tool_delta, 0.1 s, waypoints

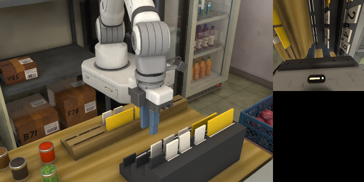R 29 418 574, 0 100 -1, 60 -1 -80, 24. Base. Camera 558, 0 49 87, 100 1 0

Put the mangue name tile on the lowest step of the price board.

R512420506500500500500 B500500500
